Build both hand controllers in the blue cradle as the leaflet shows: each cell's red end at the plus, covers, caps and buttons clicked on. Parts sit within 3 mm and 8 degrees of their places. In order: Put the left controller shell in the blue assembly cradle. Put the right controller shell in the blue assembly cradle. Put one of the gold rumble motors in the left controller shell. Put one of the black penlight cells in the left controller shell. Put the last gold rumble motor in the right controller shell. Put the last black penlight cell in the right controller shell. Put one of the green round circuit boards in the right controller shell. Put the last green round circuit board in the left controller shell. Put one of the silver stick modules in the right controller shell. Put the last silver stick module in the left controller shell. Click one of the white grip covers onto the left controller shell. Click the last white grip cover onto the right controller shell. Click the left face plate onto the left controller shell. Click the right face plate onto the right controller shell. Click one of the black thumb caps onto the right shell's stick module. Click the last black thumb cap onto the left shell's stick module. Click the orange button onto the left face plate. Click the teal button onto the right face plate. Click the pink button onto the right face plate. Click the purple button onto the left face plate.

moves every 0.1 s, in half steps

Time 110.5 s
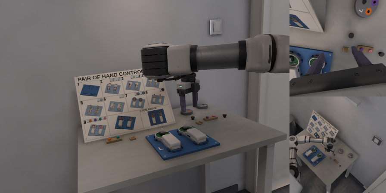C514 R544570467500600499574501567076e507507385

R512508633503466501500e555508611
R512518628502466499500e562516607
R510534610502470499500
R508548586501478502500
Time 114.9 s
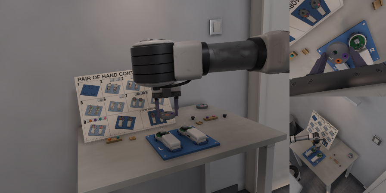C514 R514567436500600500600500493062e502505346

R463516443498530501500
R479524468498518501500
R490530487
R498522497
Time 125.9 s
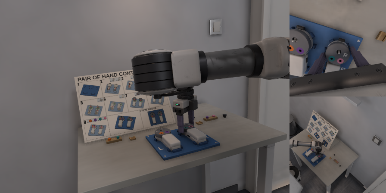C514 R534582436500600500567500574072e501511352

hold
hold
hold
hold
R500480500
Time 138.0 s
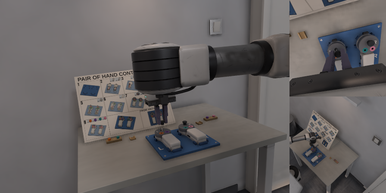C514 R509572431501600500595499530017e502507341

hold
hold
hold
hold
R500510500
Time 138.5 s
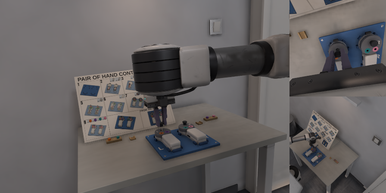C514 R509573431501600500595499530017e502508341

R500520500
R502522499
R500518500
R500516500
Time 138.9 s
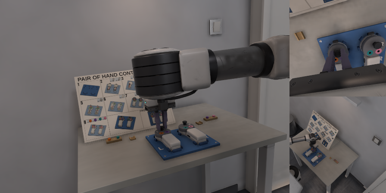C514 R509577431501600500595499530017e502510341

R500518500
R500518500
hold
hold
R500508500500500500510
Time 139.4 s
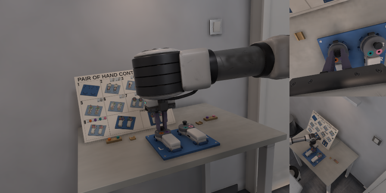C514 R509577431501600500595499530017e502510341

R500502500500500500506
hold
hold
hold
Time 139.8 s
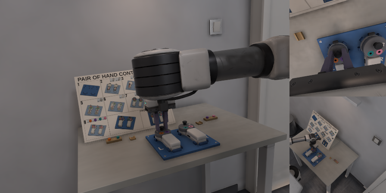C514 R509577431501600500595499530023e502510341

R500498500
hold
hold
hold
R500482500
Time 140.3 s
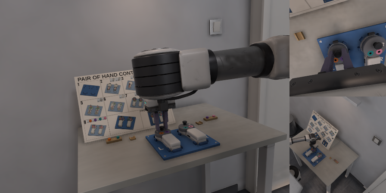C514 R509577431501600500595499530023e502510341

R496466500
R478460502500502500500
R451468504500504500496
R416478508500508500500
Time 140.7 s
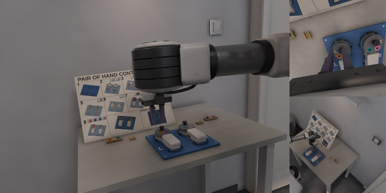C514 R504570431501600500596499529023e502506341

R390486510500512500500
R373494511500512500500e497508525
R367500512500512500500
R366510510499514503500
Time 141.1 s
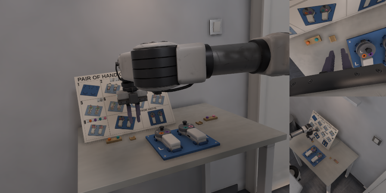C514 R479568433501600500598499521019e502506346

R372520512499514503500
R393540508501510502500
R420558506501508502500
R454558504
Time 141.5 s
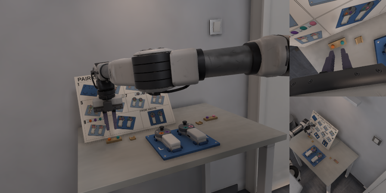C514 R457576435501600500599499513019e501510357

R480546502
R496526500
hold
hold
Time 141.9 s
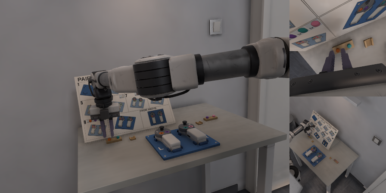C514 R454582435500600500599500512019e502513359

hold
R500514500
R500526500
R501524502499500498500
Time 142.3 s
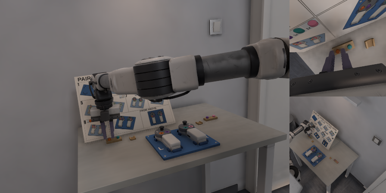C514 R454584435500600500599500512019e502515359

R499510503
hold
hold
R500500500500500500481
hold
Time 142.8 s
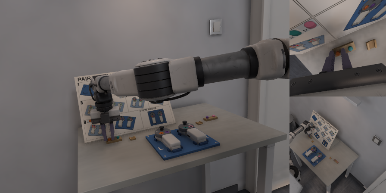C514 R454586435501600500599499512019e502515360

hold
hold
hold
hold
R500486500
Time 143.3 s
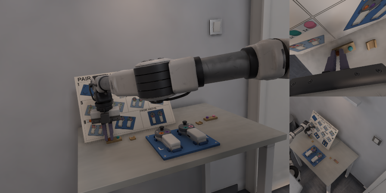C514 R454585435501600500599499512011e502515360

R502470499
R512450497
R529438494500502500500
R562442486500504500500
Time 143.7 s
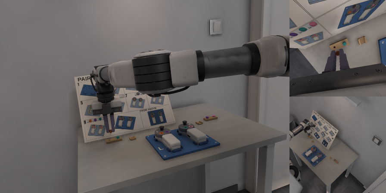C514 R458575435500600500599500512011e501510357

R593454479499504498500
R615472473499504498500
R623488473499506498500
R628500472499506498500
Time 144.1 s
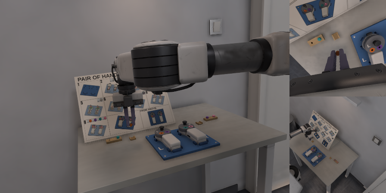C514 R482570429500600500600500508011e502506343

R626504473499506498500
R616508475e505508462
R599514478501504497500
R568520485
